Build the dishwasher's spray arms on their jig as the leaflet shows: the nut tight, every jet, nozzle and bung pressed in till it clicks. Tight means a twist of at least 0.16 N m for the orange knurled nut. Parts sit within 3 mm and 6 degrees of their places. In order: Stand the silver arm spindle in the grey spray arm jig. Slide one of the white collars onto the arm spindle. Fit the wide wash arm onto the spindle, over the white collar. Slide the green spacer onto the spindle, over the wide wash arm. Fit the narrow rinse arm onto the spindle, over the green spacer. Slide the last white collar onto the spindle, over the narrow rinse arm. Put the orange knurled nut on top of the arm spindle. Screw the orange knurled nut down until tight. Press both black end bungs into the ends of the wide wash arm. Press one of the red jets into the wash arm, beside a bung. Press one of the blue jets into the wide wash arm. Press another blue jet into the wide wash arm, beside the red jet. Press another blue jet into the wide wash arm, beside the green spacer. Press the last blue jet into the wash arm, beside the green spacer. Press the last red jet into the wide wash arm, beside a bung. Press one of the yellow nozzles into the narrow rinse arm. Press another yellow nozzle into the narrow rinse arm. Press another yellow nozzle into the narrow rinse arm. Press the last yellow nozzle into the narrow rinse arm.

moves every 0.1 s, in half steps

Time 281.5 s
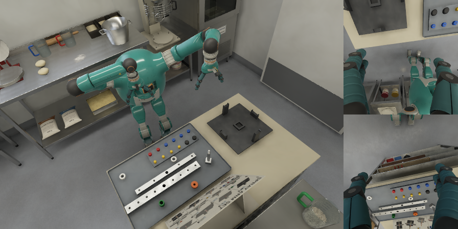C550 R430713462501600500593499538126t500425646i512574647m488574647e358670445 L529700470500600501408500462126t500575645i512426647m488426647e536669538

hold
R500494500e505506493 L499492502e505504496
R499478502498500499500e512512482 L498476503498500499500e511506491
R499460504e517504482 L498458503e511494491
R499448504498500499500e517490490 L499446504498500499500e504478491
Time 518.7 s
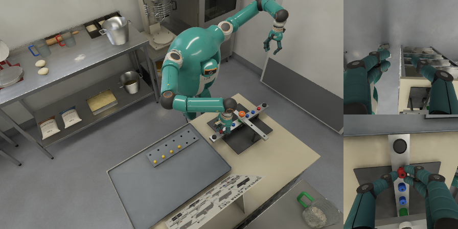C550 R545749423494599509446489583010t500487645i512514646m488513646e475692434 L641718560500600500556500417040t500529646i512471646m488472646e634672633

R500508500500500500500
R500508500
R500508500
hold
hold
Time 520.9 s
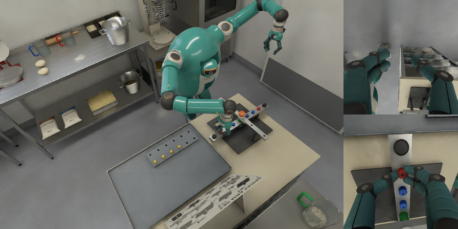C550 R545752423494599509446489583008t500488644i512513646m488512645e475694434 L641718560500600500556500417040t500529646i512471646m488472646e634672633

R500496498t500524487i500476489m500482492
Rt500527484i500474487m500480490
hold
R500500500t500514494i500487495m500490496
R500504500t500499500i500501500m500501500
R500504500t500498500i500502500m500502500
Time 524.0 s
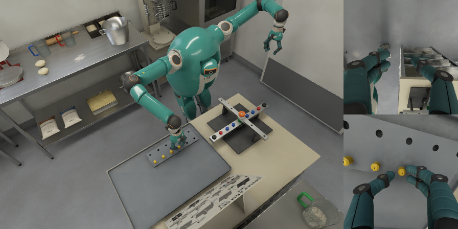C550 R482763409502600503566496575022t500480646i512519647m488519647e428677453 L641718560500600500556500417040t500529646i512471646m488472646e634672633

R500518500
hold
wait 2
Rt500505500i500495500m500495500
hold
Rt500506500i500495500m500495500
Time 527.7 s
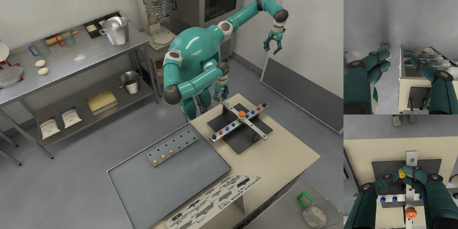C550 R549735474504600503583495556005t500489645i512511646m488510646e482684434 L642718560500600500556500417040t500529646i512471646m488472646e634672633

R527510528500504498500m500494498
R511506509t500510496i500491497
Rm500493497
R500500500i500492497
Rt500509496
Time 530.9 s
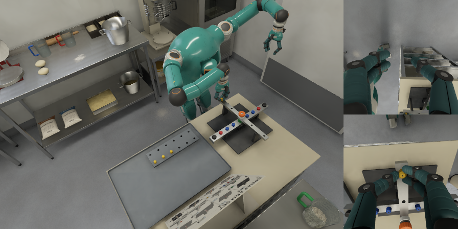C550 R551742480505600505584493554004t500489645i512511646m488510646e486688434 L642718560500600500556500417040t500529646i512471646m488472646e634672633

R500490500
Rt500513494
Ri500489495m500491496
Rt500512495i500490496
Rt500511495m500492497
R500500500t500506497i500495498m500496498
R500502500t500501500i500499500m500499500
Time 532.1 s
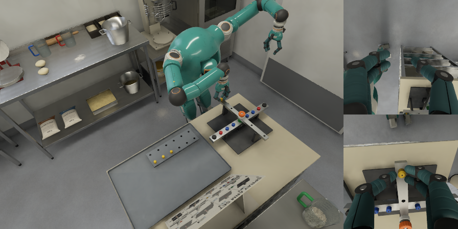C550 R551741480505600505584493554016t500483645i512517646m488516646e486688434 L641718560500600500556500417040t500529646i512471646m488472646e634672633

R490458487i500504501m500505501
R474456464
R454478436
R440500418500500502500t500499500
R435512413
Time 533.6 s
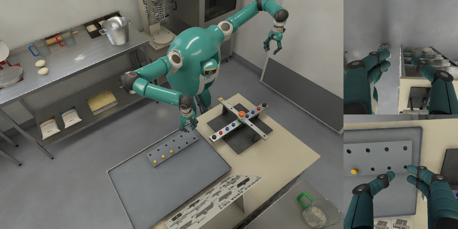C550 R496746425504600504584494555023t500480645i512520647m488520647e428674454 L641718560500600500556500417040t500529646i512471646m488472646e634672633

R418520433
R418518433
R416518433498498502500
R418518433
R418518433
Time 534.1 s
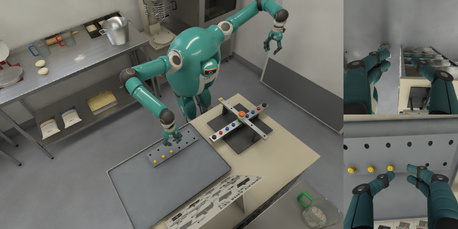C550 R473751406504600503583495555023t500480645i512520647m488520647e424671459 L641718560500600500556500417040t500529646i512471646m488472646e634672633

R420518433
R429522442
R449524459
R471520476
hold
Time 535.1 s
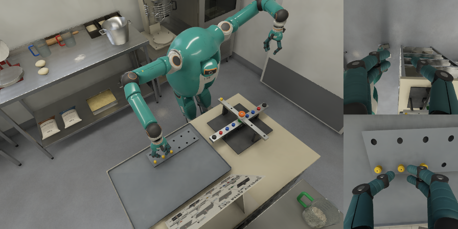C550 R459759394503600503583496555023t500480645i512520647m488520647e425675456 L641718560500600500556500417040t500529646i512471646m488472646e634672633

R500540498
R500532500
R500518500
hold
R500500500
hold
Rt500504500i500495500m500495500
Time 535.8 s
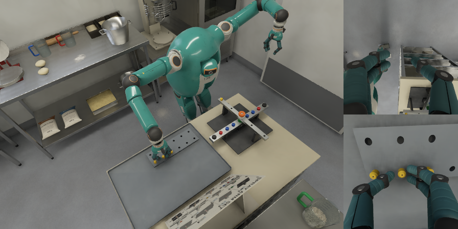C550 R459765394503600503583496555023t500480645i512520647m488520647e426678455 L641718560500600500556500417040t500529646i512471646m488472646e634672633

Rm500494500
Rt500504500i500494500
Rt500504501i500494500m500494500
Rt500504501
Rt500502500i500499500m500499500
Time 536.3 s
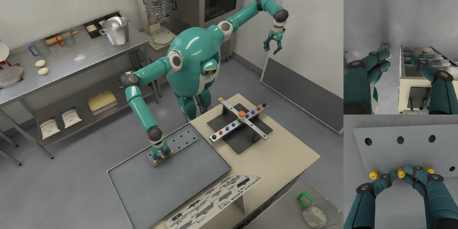C550 R459765394503600503583496555010t500485646i512512647m488512647e426678455 L641718560500600500556500417040t500529646i512471646m488472646e634672633

Rt500506497i500495498m500495498
Rt500511495i500490496m500490496
Rt500513494i500489495m500489495
Ri500489496m500490496
hold
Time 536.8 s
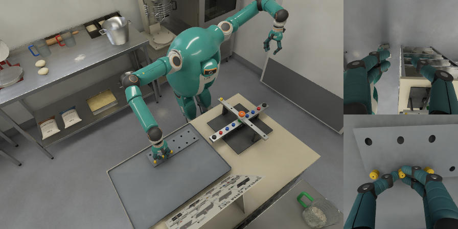C550 R459765394503600503583496555003t500489644i512509646m488509646e426678455 L641718560500600500556500417040t500529646i512471646m488472646e634672633

Rt500511495
hold
R500494500
R504470501
R514444504t500509496i500492496m500493497
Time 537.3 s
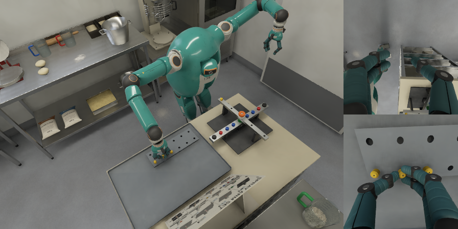C550 R459762394503600503583496555002t500489644i512509646m488508646e426677455 L641718560500600500556500417040t500529646i512471646m488472646e634672633

R545440512t500508497i500493497
R576452520m500494498
R596468522
R600476523e525512475
R602480525t500507497i500494497e532512472
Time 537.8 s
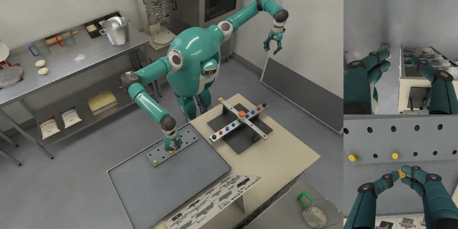C550 R480750399503600503583496555002t500489644i512509646m488508646e429677453 L641718560500600500556500417040t500529646i512471646m488472646e634672633

R602478525m500495498e538514469
R601482527t500506498i500494498
R604478523m500496498
R604482525
R602480525500502498500
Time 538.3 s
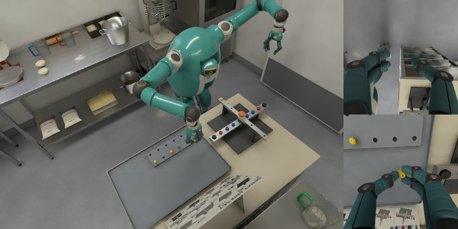C550 R508744406503600503583496555003t500489645i512510647m488508646e442682443 L641718560500600500556500417040t500529646i512471646m488472646e634672633

R602480523t500505498i500495498
R604480523m500497499
R604482525e580508474
R602482525t500504498i500496498
R602482525500500498500
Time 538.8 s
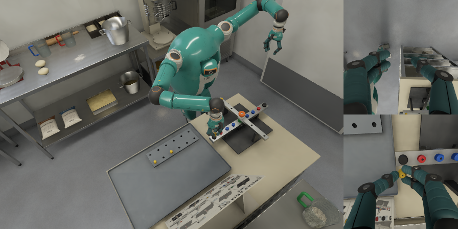C550 R536739413504600503584495555003t500489645i512510647m488508646e463685436 L641718560500600501556500417040t500529646i512471646m488472646e634672632

R604480525
R604482525t500506498i500494498m500496498
R604482525t500507497i500493497m500494498
R602482525t500508497e600492509
R602484525e599488517
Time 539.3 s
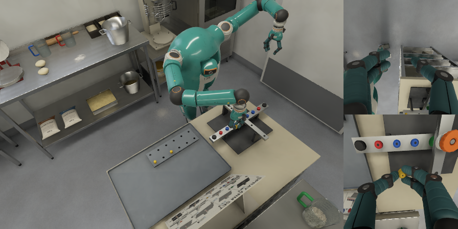C550 R565734421504600504584494555003t500489644i512510646m488508646e490686435 L641718560500600500556500417040t500529646i512471646m488472646e634672633

R602488525
R598498525500500498500
R570518517t500506498i500494498m500495498
R537532509m500496498
R514526502
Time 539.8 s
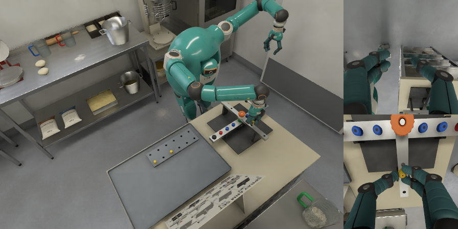C550 R586736426505600504584494555003t500489645i512510646m488508646e511687441 L642718560500600500556500417040t500529646i512471646m488472646e634672633

Rt500505498i500495498
Rm500497499
Rt500504498
R500502502i500496498
R497506506502500496500
R495508509505500495500
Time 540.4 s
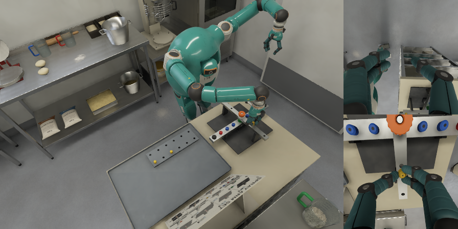C550 R586738427506600505583492555004t500488645i512510646m488508646e510688441 L642718560500600500556500417040t500529646i512471646m488472646e634672633

R495510507505500495500t500506498i500494498m500496498
R499508504t500507498m500495498
R500508502i500493498
R500510502t500507497
R500512500t500506498i500494498
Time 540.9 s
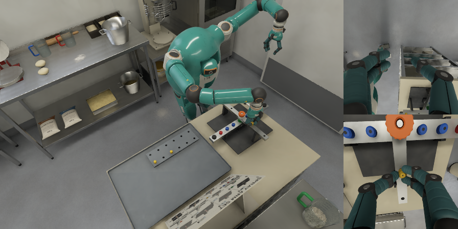C550 R586740428509599507583489554003t500489645i512510647m488508646e508690440 L641718560500600500556500417040t500529646i512471646m488472646e634672633

R500510500t500504498i500495498m500497499
Rt500503498i500496498m500498499
R500508500t500502499i500497499
hold
R500506500t500506498i500495498m500496499
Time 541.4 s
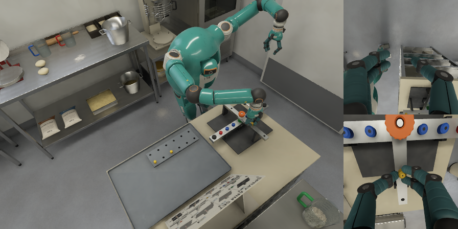C550 R586741428509599507583489554004t500488645i512510646m488508646e508690440 L641718560500600500556500417040t500529646i512471646m488472646e634672633

Rt500509497i500492497m500494498
hold
R500508500t500508497i500493497
R500512500t500507497m500495498
R500516500i500494498
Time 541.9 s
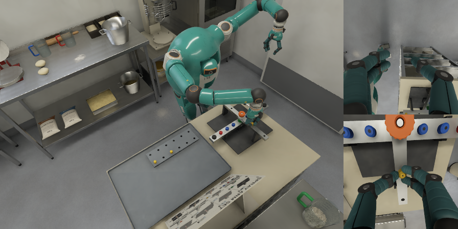C550 R586741428509599507583489554003t500489645i512510646m488508646e508691440 L641718560500600500556500417040t500529646i512471646m488472646e634672633

R500520500t500506498m500496499
R500522500
Rt500507497i500493497m500495498
R500516500i500493498
hold
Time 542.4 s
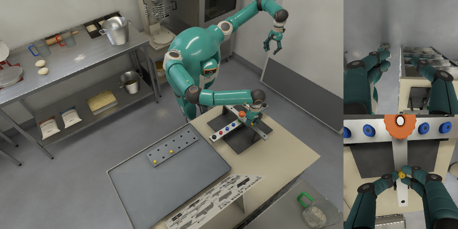C550 R586742428509599507583489554003t500488644i512509646m488507645e508691439 L641718560500600500556500417040t500529646i512471646m488472646e634672633

R500512500t500509497i500493498
R500506500t500511496i500491497m500493498
R500500500
R500494500
R500492500t500509496i500492497m500494497
R500492500t500507497i500493497m500495498
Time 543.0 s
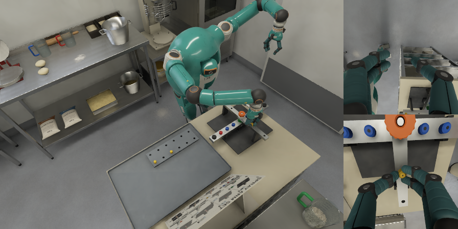C550 R586742428508599507583489554003t500489645i512510647m488508646e508691439 L641718560500600500556500417040t500529646i512471646m488472646e634672633

Rt500506498i500494498m500496499
Rt500505498i500495498m500497499
Rt500504499m500498499
Rt500503499i500496499
R500500500t500501499i500499499m500501499
R500504500t500496500i500505500m500507500
Rt500492500i500509499m500510500
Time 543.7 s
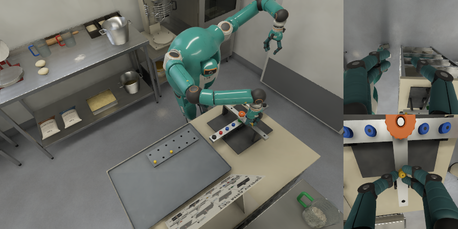C550 R586742428509599507583489554006t500487645i512511647m488509646e508691440 L641718560500600500556500417040t500529646i512471646m488472646e633672633

Rt500492501i500509500m500511501
Rt500495500
R500498500m500503500
R496474499i500501500
R488450498e490468499
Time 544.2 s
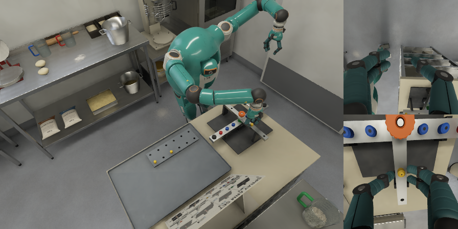C550 R586739428509599507583489554023t500480645i512520647m488520647e508690440 L641718560500600500556500417040t500529646i512471646m488472646e634672633

R453460490
R416486481500500502500
R398508477
R398514477500500502500
R400518477
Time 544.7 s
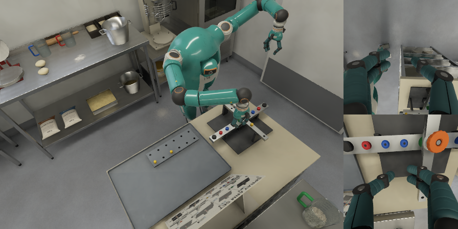C550 R565735423508600506583490554023t500480645i512520647m488520647e487687435 L641718560500600500556500417040t500529646i512471646m488472646e634672633

R402518479500498502500
R400518479e409492502
R400518477500500502500
R400518477
R400520479500500502500
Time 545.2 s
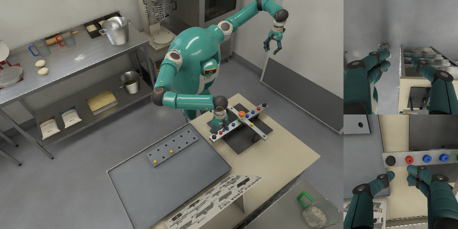C550 R537741417507600505583492555023t500480645i512520647m488520647e461686436 L641718560500600500556500417040t500529646i512471646m488472646e633672633

R400518477
R400518477499500504500
R400520479
R402520479
R402520477
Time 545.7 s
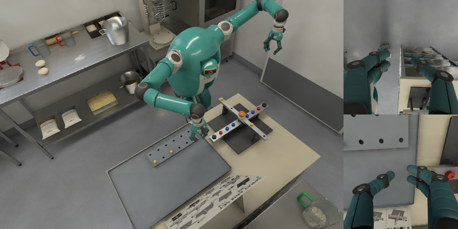C550 R509746410505600504583493555023t500480645i512520647m488520647e441682444 L641718560500600500556500417040t500529646i512471646m488472646e634672633

R400520477498500502500
R400522477
R402522479
R402522479500500502500
R406520480
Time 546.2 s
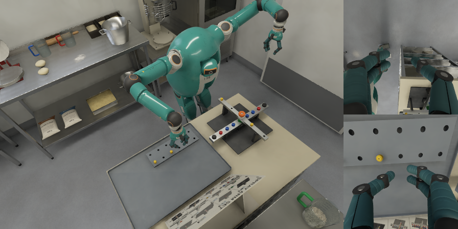C550 R482752404504600503583495555023t500480645i512520647m488520647e428676454 L641718560500600500556500417040t500529646i512471646m488472646e634672633

R428522483
R453524490
R478516495
hold
R500500500500500502500
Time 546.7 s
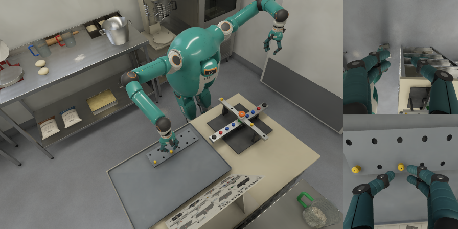C550 R471756401504600503583495555023t500480645i512520647m488520647e425674457 L641718560500600500556500417040t500529646i512471646m488472646e634672633

hold
hold
R500520500
R500538500
R500540502
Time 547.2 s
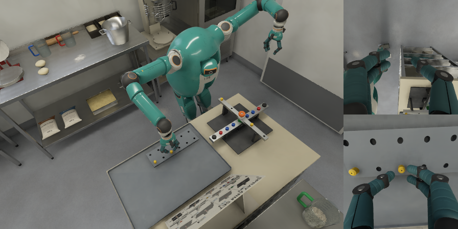C550 R471760402503600503583496555023t500480645i512520647m488520647e426676455 L641718560500600500556500417040t500529646i512471646m488472646e634672633

R500530500
R500516500
hold
hold
Rt500504500i500496500m500496500
Rt500505500i500495500m500495500
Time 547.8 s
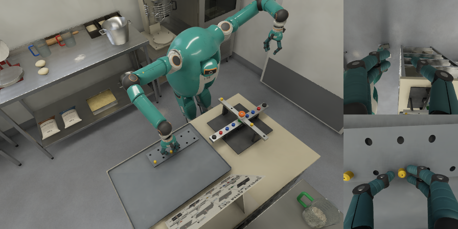C550 R471765402503600503583496555022t500480645i512519647m488519647e426677455 L641718560500600500556500417040t500529646i512471646m488472646e634672633

Ri500495500
Rt500505500i500495500m500495500
Rt500505500i500495500m500495500
Rt500502499i500498499m500498499
Rt500509496i500492497m500493497
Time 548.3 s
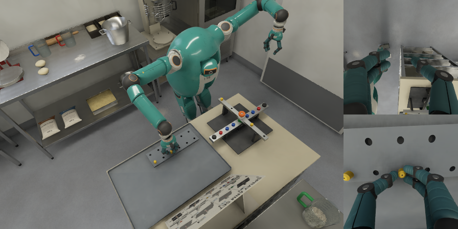C550 R471764402503600503583496555009t500487645i512513647m488512647e426677455 L641718560500600500556500417040t500529646i512471646m488472646e634672633

Rt500516492i500487494m500488495
Rt500518492i500485494m500487495
Rt500517492i500485494m500488495
Ri500484494m500488495
Ri500484493
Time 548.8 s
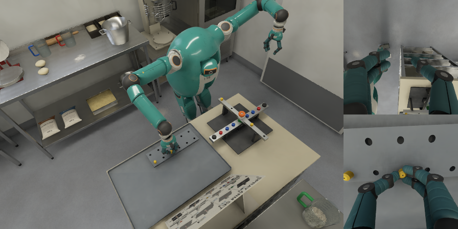C550 R471764402503600503583496555004t500490644i512512646m488510645e426677455 L641718560500600500556500417040t500529646i512471646m488472646e634672633

Ri500485493
R500496500t500515493i500486494m500490496
R502470502t500514493
R509444505i500487494
R536440521
